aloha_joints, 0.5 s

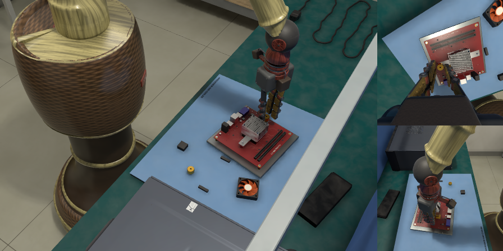R joints 10 29 35 85 0 30 38, 604 -104 89, 1 0 -100, -74 -67 0, 25. Torso joints 264. Camera 521 -964 997, -11 64 -76, 99 17 0
[0.180, 0.509, 0.604, 1.489, -0.004, 0.525, 0.661, 0.19, 0.264]

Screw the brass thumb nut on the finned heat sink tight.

[0.180, 0.508, 0.607, 1.487, -0.002, 0.526, -0.513, 0.19, 0.264]
